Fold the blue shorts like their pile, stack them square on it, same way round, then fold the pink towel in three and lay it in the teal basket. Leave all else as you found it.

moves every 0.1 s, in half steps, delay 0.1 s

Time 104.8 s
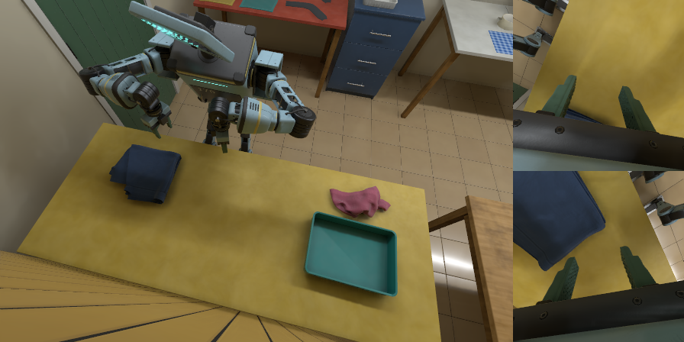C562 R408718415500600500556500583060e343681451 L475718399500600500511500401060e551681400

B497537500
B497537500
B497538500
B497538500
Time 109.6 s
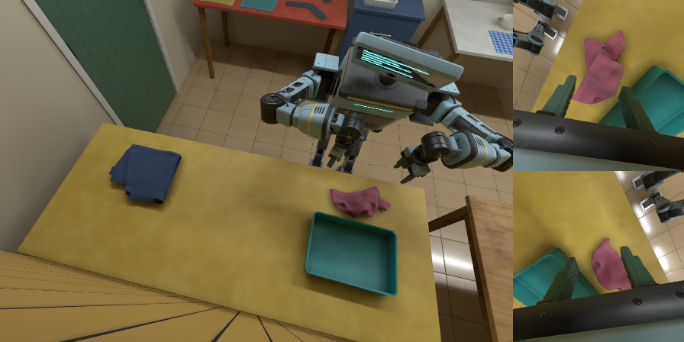C562 R587718381500600500556500583060e522681418 L654718365500600500511500401060e730681367

B499514500
B499513500
B499512500
B499510500
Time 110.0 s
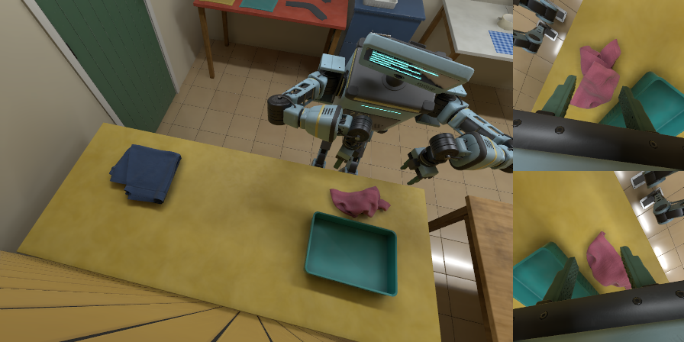C562 R592718381500600500556500583060e528681417 L659718365500600500511500401060e735681366

B499508500
B500507500
B500506500
B500505500
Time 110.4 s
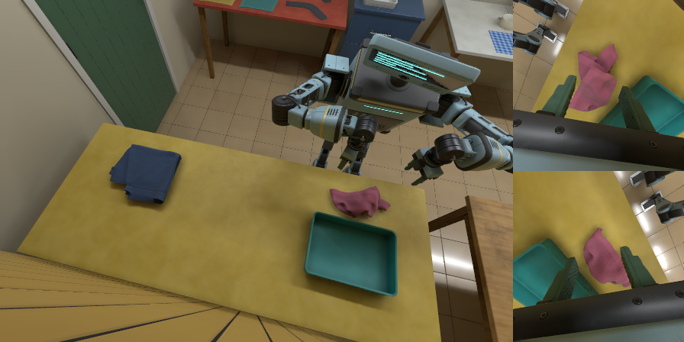C562 R596718380500600500556500583060e531681416 L663718364500600500511500401060e739681365

B499504500
hold
hold
hold
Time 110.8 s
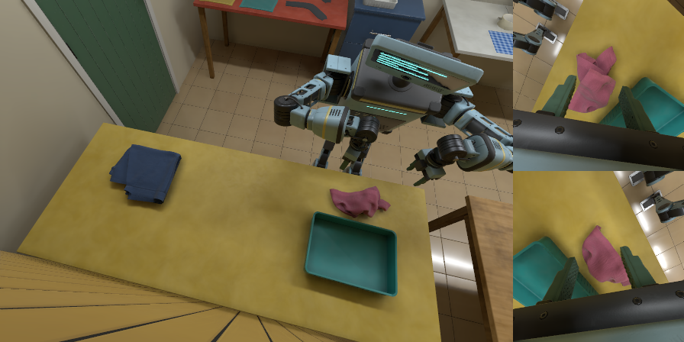C562 R597718380500600500556500583060e532681416 L664718364500600500511500401060e740681365

hold
hold
hold
hold
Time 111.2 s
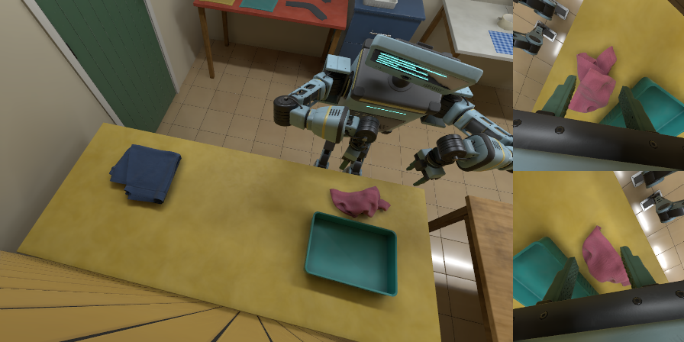C562 R597718380500600500556500583060e532681416 L664718364500600500511500401060e740681365

hold
B495500500
B482499500
B467499500
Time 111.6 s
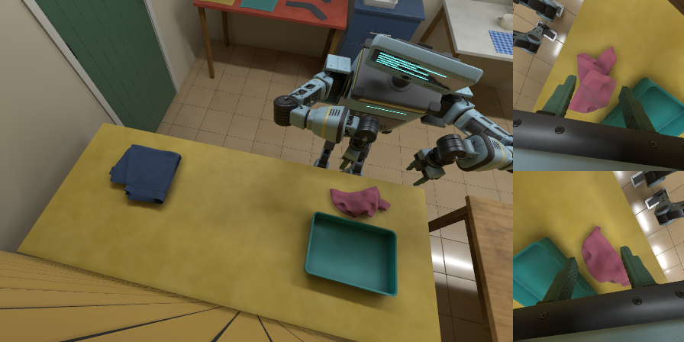C562 R598719381500600500556500583060e532681419 L665719365500600501511501401060e740681369

B457499500
B456499500
B465499500
B481499500
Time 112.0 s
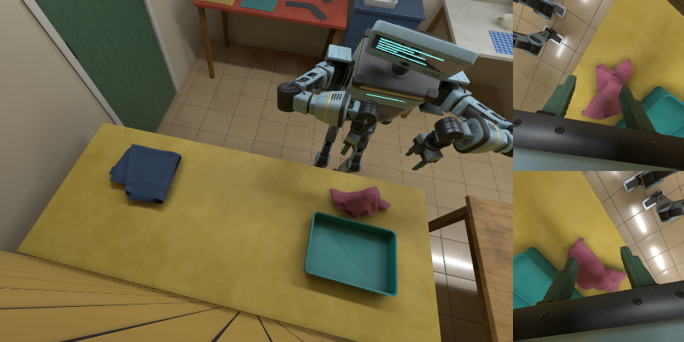C562 R603718403500600499556501583060e536681436 L669718387500600500511500401060e744681386

hold
hold
hold
hold
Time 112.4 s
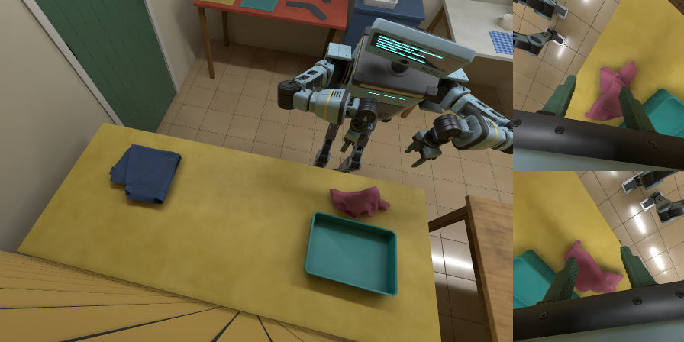C562 R602718401500600500556500583060e536681438 L669718385500600500511500401060e744681387

hold
hold
hold
R501504498499500502481 L498502499498500499480
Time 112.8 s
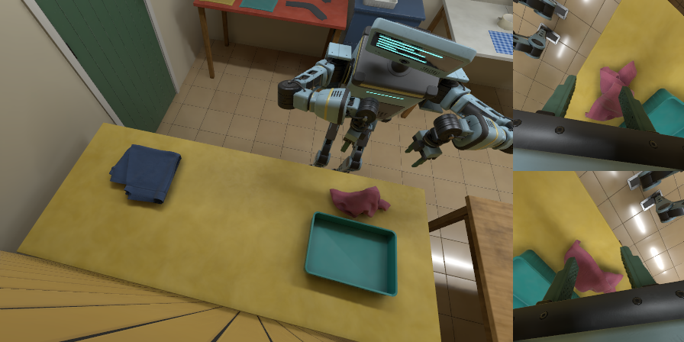C562 R602718401500600500556500583059e537681438 L669718385500600500511500401060e744681387

R501506498497498500500 L498504499496502499500
R501512498494498501500 L497510500492502501500
R501518496492498504500 L494516498489502502500
R503524492489496504500 L492520497486504502500
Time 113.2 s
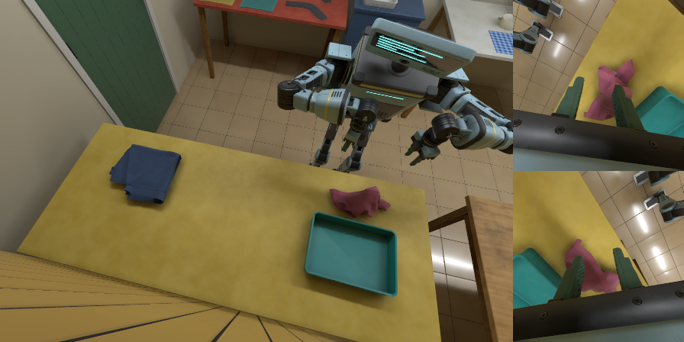C562 R602721401498600495554506584041e536682437 L668721385499600493509493401040e744681387

R506530489486494505500 L491526496482506501500
R506538489484492508500 L488530496477506501500
R507542488481492509500 L486534495473506500500
R507544488480492507500 L486536495472508501500
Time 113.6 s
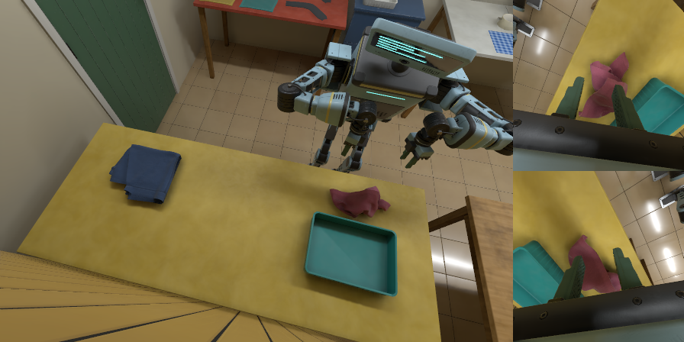C562 R604729398494598484549517585041e537685437 L666727384498597477505478403040e743683386

R507544488480492507500 L486536495472508501500
R507544488480492510500 L488534496472508501500
R507546488480492510500 L485534497472508501500
R507544488481492509500 L485534497473508503500
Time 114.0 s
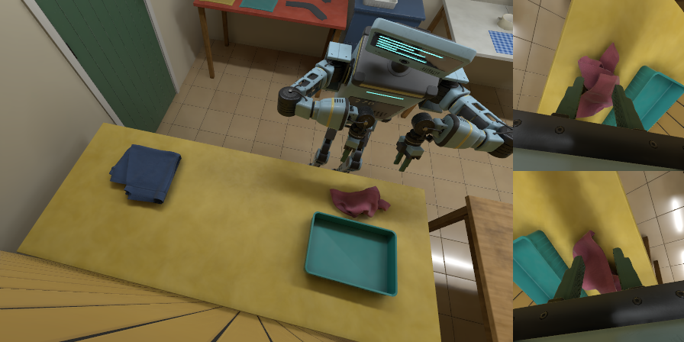C562 R605740395488593466541536584041e538690435 L662736383494589455499455411040e739686385

R507542488481492509500e502516494 L485534497473506503500
R508542486480490507500e508516493 L486532495472506501500
R507542488480492507500 L485532497472508501500
R507544488481492509500 L485534497472508501500e469516492
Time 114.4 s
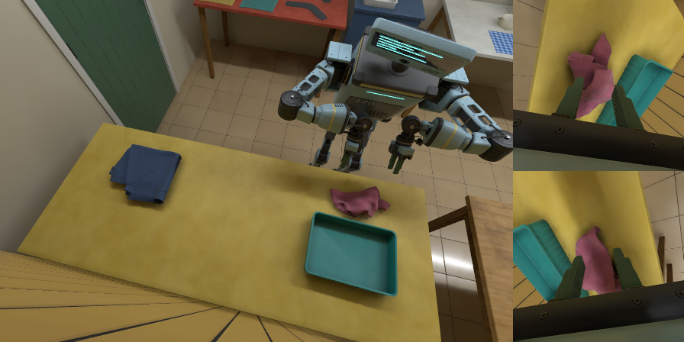C562 R606749393485587454534548580041e539695433 L659742382491579439496439421040e734690383

R508542489480492510500 L487532498472508501500
R508542489478492509500 L487532498473508500500
R508542489480490507500 L484532498473508500500
R507542488481492509500 L484530498472508501500
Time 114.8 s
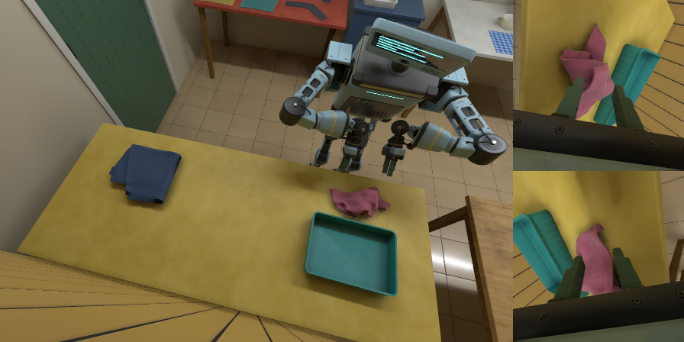C562 R608759390483577438524564573041e542701431 L656750381486562423492422438040e726695381

R507540488481492509500 L486530499473506503500
R510536490482492507500 L488526499476506502500
R508532493485494507500 L488522499479506502500
R505524494488496506500 L490518500483506500500
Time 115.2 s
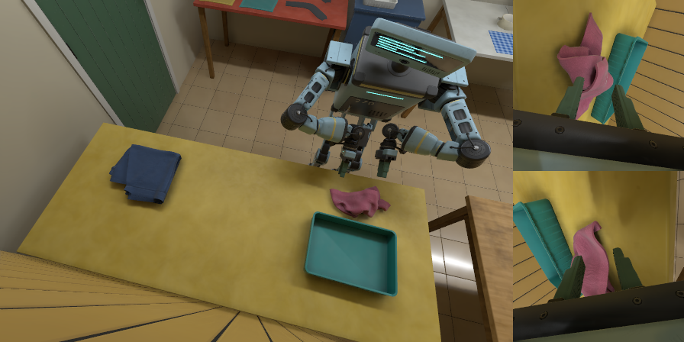C562 R610766388483568429518573566041e546708429 L653755381482549415491413452040e718701381

R504518495492496504500e506506495 L494516501487504501500
R502512497493496502500 L496510499492502501500
R501508498
L498502499498500499500
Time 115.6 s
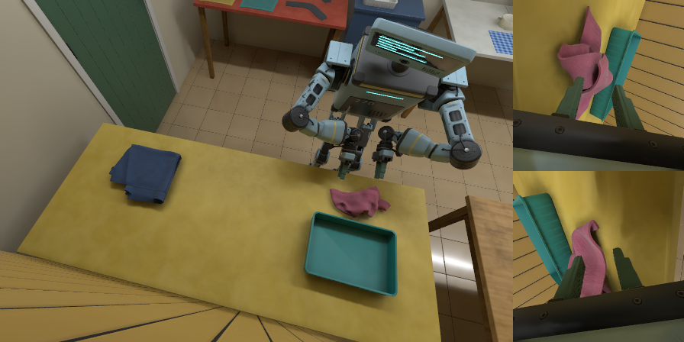C562 R611769387483564425514577563041e547710429 L652757381480543412491410458040e715704381

L500502500
hold
hold
R498500496497500500515 L500500497499500502494
R498502493496500502500 L498502493496500502500
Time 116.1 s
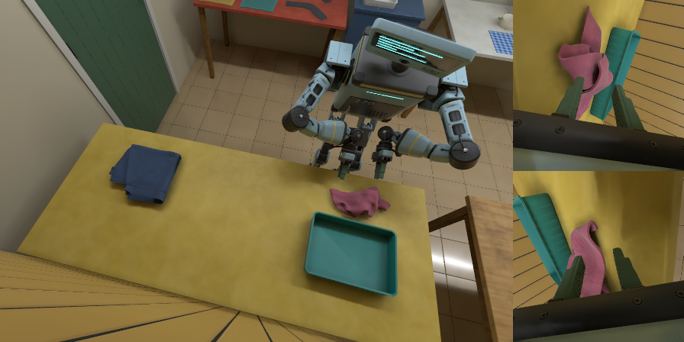C562 R611769387483564425514577563041e547710429 L652758381480542412490409459040e715704381

R497504488493500502500 L495504486494500501500e493496500
R494504481489500502500 L494506481493500502500
R493504480489500502500 L493506480492500501500
R493504480489500502500 L493506480492500501500
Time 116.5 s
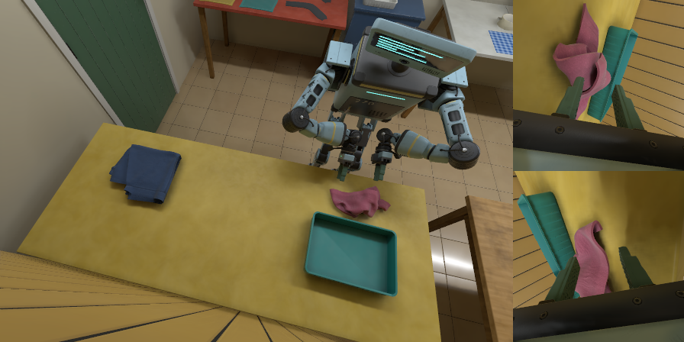C562 R609770383482559421513581557056e547711429 L651759378479538410492407463034e713704381

R494502481489500502500 L493506480492502501500
R494502481488500503500 L493508480492502504500
R493504480488500503500 L493506480492500504500
R494504481490500503500 L494506481492500501500
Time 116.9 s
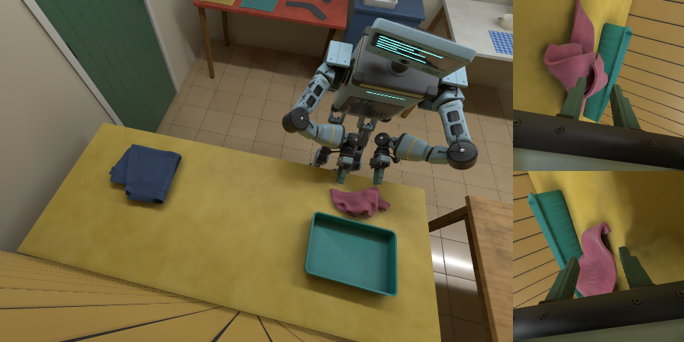C562 R608771379481551416511586550056e548713429 L649760373478532408493405469034e713705381

R496502485493500502500 L495504486494500501500
R497502490494500501500 L497502490497500500500
hold
hold
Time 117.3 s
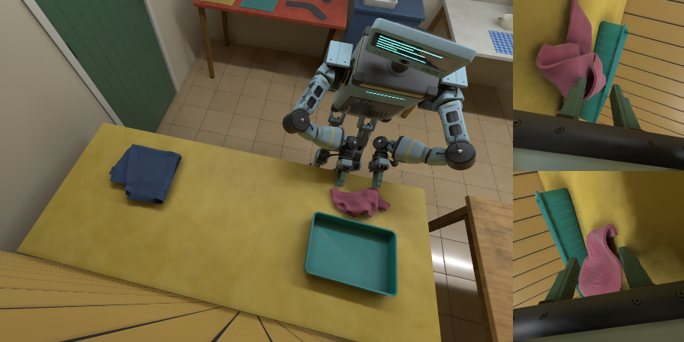C562 R607771376480547414511588545056e548714429 L648761370478528407494404473034e712706381

L500500500
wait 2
L501500498
R498500499 L500502497499500502500
R495502496 L499502494
R495502494 L499502492
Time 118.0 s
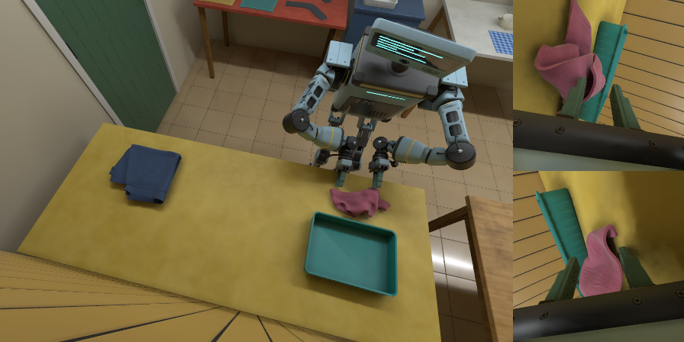C562 R607772376480547414511588546056e548714429 L648761370478527406494404473034e713706381

R493500492e500492497 L499500487e499490502
R493500492 L498502486
R494502491 L497502488498500499500
R496502489 L498502486
